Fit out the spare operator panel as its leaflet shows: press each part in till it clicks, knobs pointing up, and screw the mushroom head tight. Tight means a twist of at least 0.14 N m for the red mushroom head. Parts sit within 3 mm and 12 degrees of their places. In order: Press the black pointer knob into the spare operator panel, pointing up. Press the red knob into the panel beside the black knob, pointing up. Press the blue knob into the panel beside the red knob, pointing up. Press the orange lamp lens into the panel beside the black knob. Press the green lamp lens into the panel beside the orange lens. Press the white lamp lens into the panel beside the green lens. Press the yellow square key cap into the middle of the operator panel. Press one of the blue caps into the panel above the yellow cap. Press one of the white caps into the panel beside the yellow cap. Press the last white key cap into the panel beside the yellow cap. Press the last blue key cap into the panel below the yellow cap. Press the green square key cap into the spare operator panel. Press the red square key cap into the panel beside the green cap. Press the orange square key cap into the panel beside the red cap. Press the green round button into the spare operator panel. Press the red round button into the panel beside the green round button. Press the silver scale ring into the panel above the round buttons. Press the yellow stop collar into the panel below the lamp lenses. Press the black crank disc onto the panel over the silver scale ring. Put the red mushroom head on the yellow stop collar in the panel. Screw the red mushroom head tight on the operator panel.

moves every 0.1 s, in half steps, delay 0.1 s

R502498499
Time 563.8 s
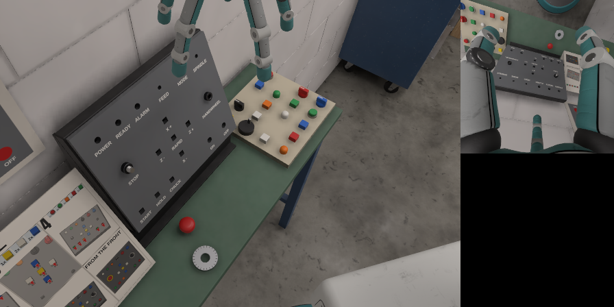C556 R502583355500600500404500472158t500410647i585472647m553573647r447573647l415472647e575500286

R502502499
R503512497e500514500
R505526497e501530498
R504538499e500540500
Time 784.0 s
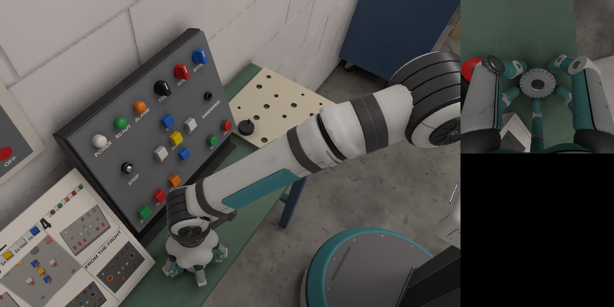C556 R488710319500600500470500405059t500463647i536488647m523530646r478531646l464488646e571589333

Rt500503498i495502498m497496498r502496498l504501498
Rt500505498i494502497m496494497r504495497l506502497
Rt500505498
R504502501
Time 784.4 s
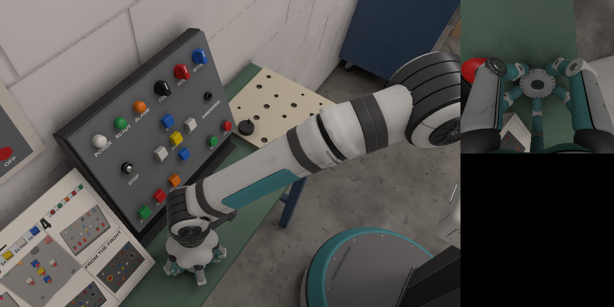C556 R488710319500600500470500405052t500466646i532490646m520528646r480527646l468490646e571589333

hold
R504504501m497495498
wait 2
R506478502501500502500
R510456503503500505500
R521430508508500510500
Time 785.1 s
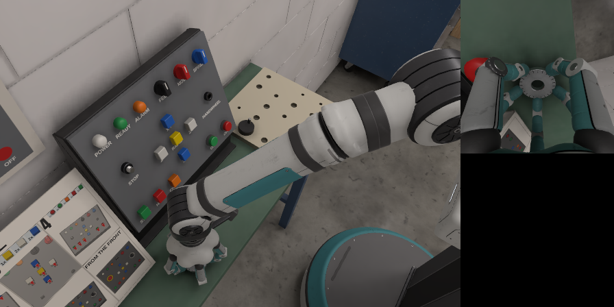C556 R488708319499600501470500405052t500467646i532490646m520527646r480527646l468490646e572588333

R535418516512500518500
R542410528516500523500
R545412541520500526500
R541420549521500529500
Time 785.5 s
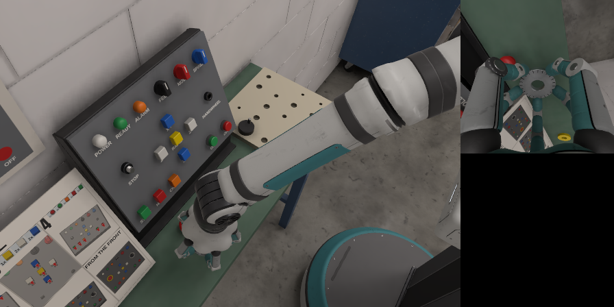C556 R496688325482598512469506405052t500467646i532489646m520527646r480528646l468490646e586563333

R537426554523500529500
R535434560523500529500
R532438563523500529500
R528444564523502529500
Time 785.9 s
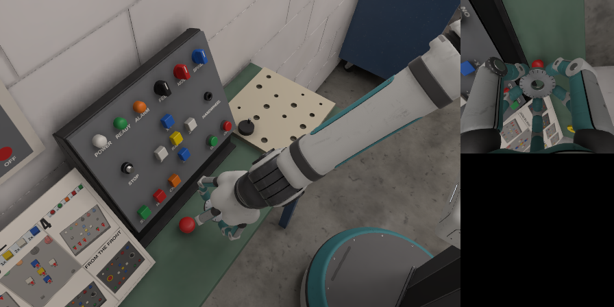C556 R502675337463589526468514406052t500467646i532490646m520527646r481528646l468490646e597551335

R524448565521502529500
R521454568521500529500
R518458571522500527500
R516460577521500529500
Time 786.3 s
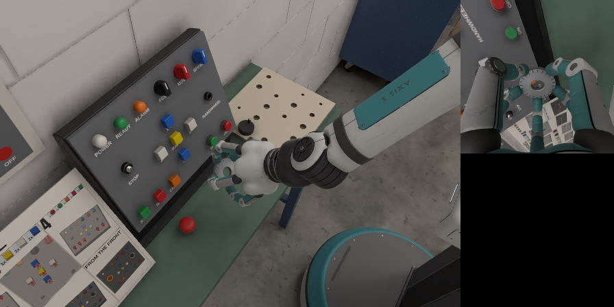C556 R507663353444573540463521409052t500467646i532490646m520527646r481528646l468490646e610542340

R512460584523502531500l505500499
R506464591523502531500
R500468596521500529500
R491478593520500526500
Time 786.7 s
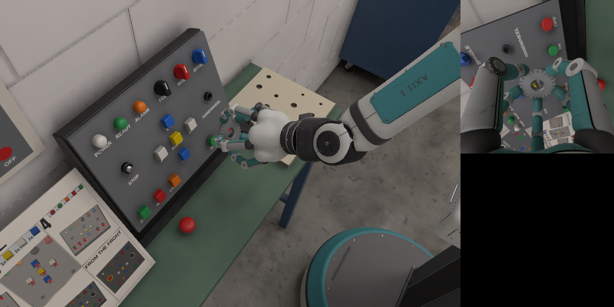C556 R507655373430551550458527413052t500466646i532490646m520527646r481528646l468490646e612541345

R483488584516500523500
R477498566512500516500
R476504547506500510500
R485504525503500505500
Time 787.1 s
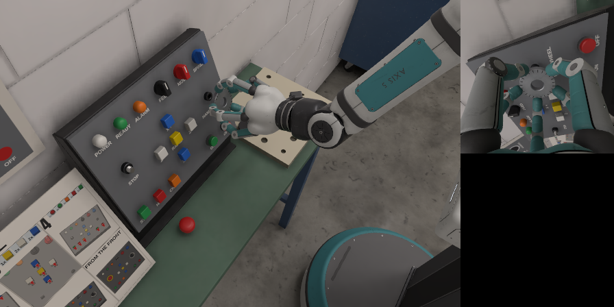C556 R502654387425539553455529416052t500466646i532490646m520527646r481528646l468490646e607544350

R495500509
hold
hold
hold
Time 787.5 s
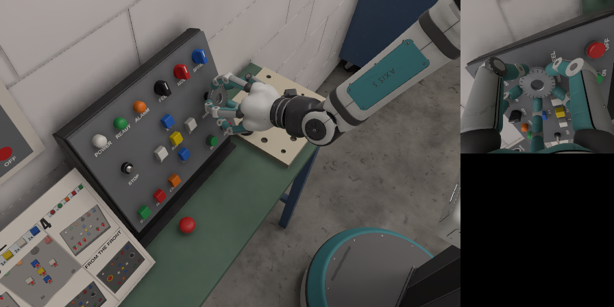C556 R501654389424537554454529416052t500466646i532490646m520527646r481528646l468490646e604545351

R494502507
R487506511
R486506513
R491504510
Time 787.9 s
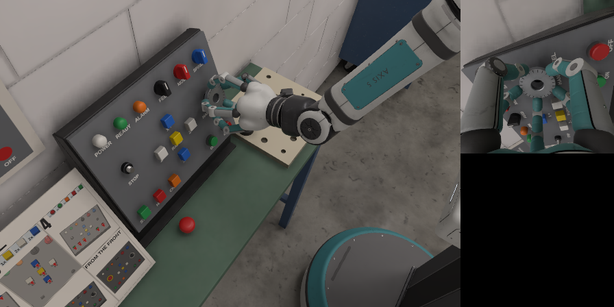C556 R498656391424537554454529416052t500466646i532490646m520527646r481528646l468490646e602547352

R494502507
R494500507
R494502507
R494502507
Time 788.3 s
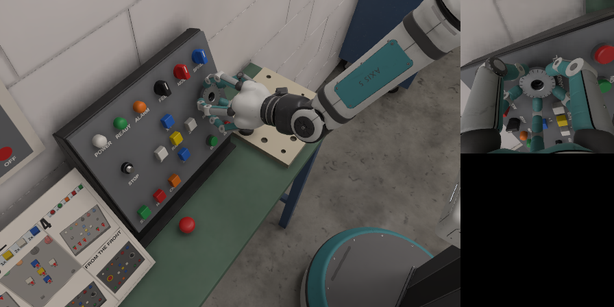C556 R496657393424537554454529416052t500466646i532490646m520527646r481528646l468490646e600548353

R494502507
R494502507r502495499l506501498
R496502507
R494502507
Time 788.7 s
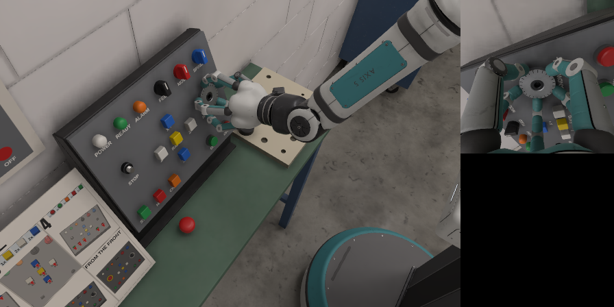C556 R495657394424537554454529416051t500466646i532490646m520527645r481527646l468490646e599549354

hold
hold
R499498502
R504496499
hold
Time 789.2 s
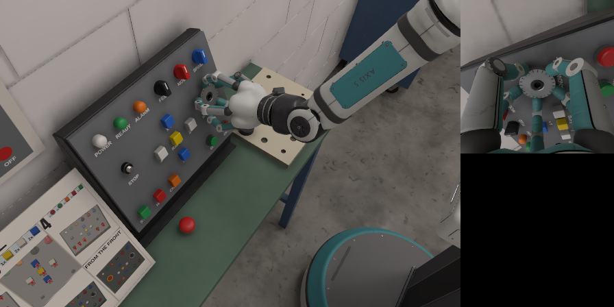C556 R495657393424537554454529416051t500466646i533490646m520527645r481527646l468489646e599549353

R504496499
hold
R504496501
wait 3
R506494500
hold
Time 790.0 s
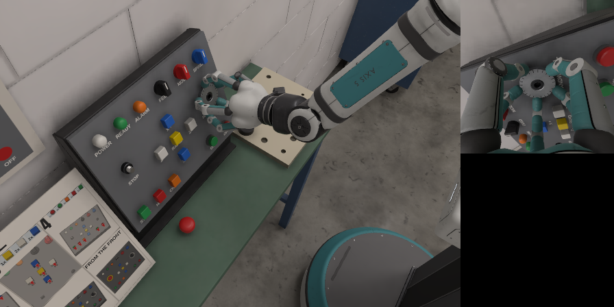C556 R495657393424537554454529416052t500466646i533490646m520527646r480527646l468490646e599549353

hold
Ri494500499r503496498l504501499
hold
Rt500501500i498500500m499499500r501499500l500501500
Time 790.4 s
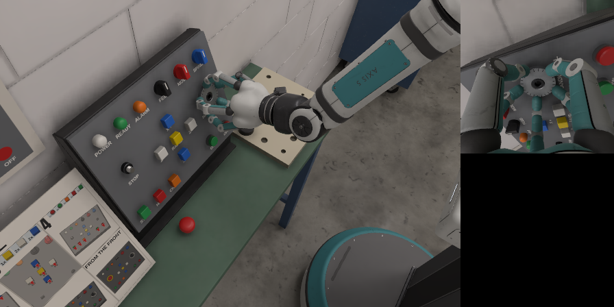C556 R496657393424537554454529416048t500468645i532490646m520526645r481526646l471490645e600549353

R501498502t500499500i501500500m501501500r499501501l499500500
R504498501t500498500i502500500r499502501l498499500
Rt500497500m501502500r498502500l498499500
Ri502499499m501502500r498502500l498499500
Rt500498500i502499500m502502500r498502500l498499500
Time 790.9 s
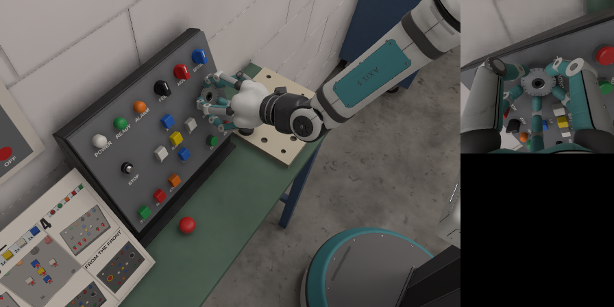C556 R496657393424537554454529416051t500467645i533490646m520527645r480527646l470489645e600548353

Rt500497500i503499500m502503500r498503500l497499500
Rt500496501i503499501m502503501r498504501l495499501
Rl495499501
R502500501t500497501i502499501
Rr499501500
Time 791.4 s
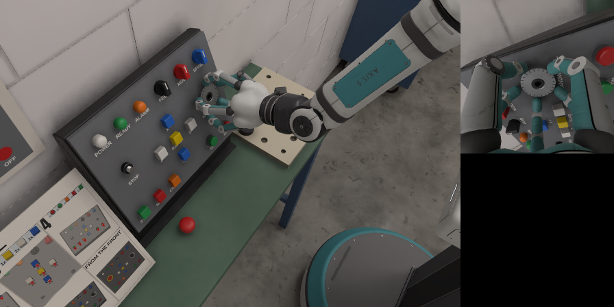C556 R496657393424537554454529416060t500462646i536488646m523531646r478531646l464488646e600549353

Rr499501500
Rm500501500
Ri501500500l499500500
R507496498t500498500i502499500m501502500r499501500l498500500
R520490489
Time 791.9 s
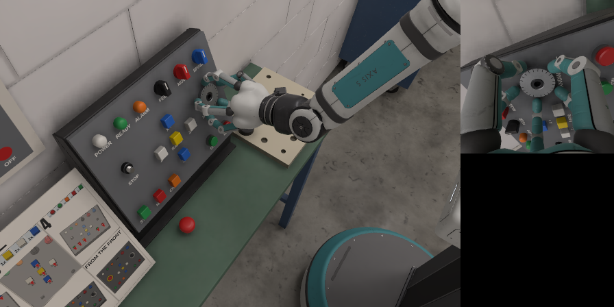C556 R496657393424537554454529416063t500461646i537488647m523532646r477532647l463488646e600549353

R534484474497500497500r499501500
R537490448491504489500
R531500426484506483500
R518514414479506478500
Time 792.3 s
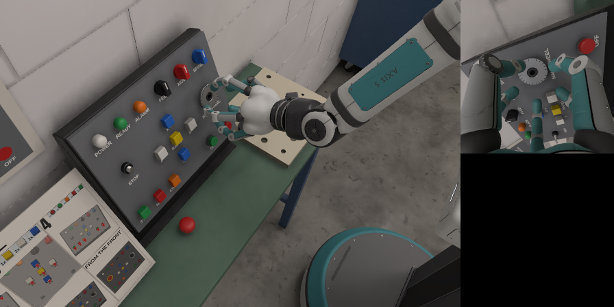C556 R502656385427544553454527415066t500459646i539487647m524533646r476533647l462488646e605545350

R508524413476508475500
R500528419474508474500
R496528424476508475500
R492528431475508477500
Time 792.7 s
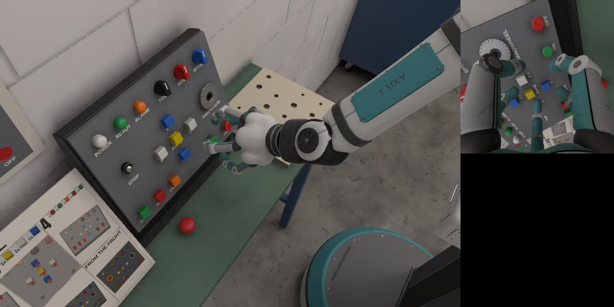C556 R504662366440565548454521414066t500459646i539487647m524533646r476533647l462488646e607543343

R491528435475508477500
R488526437475506477500
R488528437476506475500
R485530436476508475500
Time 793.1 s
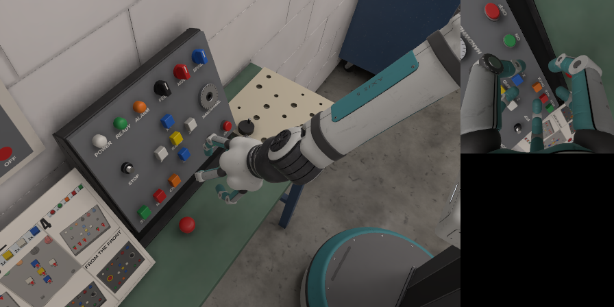C556 R501668351456581538452514413066t500459646i539487647m524533646r476533647l462488646e603546339

R483532433474508474500
R481534433472508474500
R479536432473508476500
R476540431473506476500
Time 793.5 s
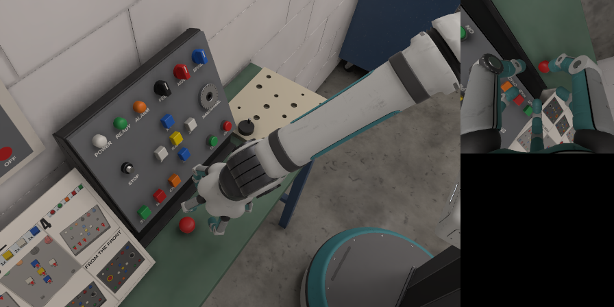C556 R497677336475594523448507415066t500459646i539487647m524533646r476533647l462488646e594554336

R470544427474506474500
R467546431475508477500
R468550437477508479500
R475546454483504485500
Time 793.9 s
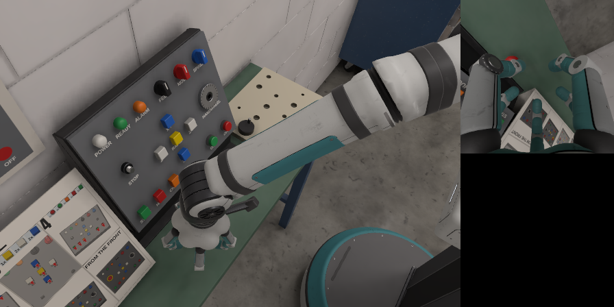C556 R490687320494600507444502417066t500459646i539487647m524533646r476533647l462488646e582569333

R485540473490502491500
R493526488
hold
hold
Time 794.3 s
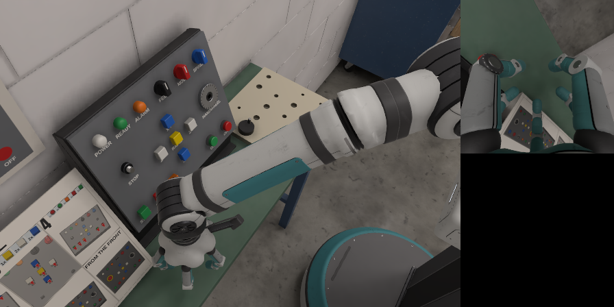C556 R487695314500600500443500418066t500459646i539487647m524533646r476533647l462488646e575582331

hold
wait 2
R501496502
hold
hold
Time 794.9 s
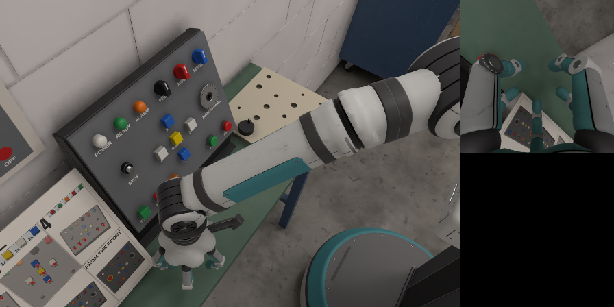C556 R487695314500600500443500418066t500459646i539487647m524533646r476533647l462488646e575582332

hold
B500502500
B500508500
B500517500
B500525499
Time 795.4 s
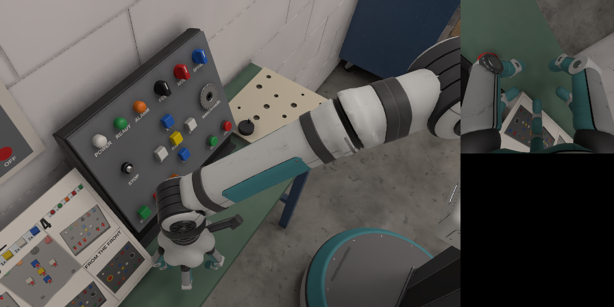C556 R486694313500600500443500418066t500459646i539487647m524533646r476533647l462488646e574582330

B500532499
B500539499
B500545499
B500549499
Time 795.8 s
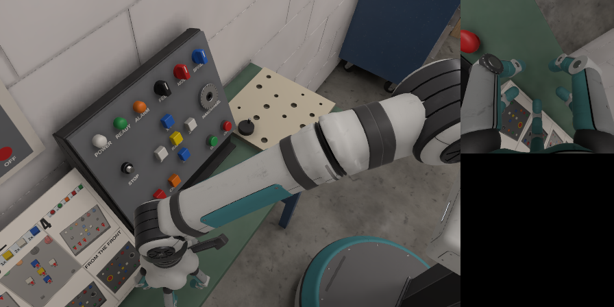C556 R477695300500600500443500418066t500459646i539487647m524533646r476533647l462488646e563582315

B499552499
B499555498
B500556498
B500556499
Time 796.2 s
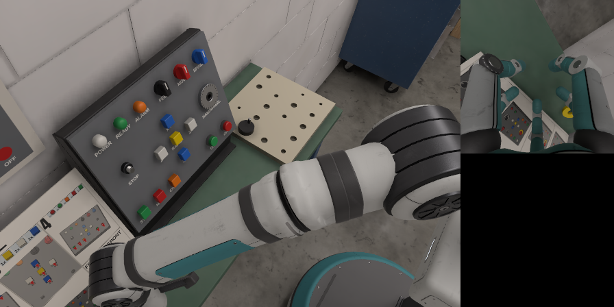C556 R465695284500600500443500418066t500459646i539487647m524533646r476533647l462488646e553582301

B500554499
B500552498
B500548499
B500543499
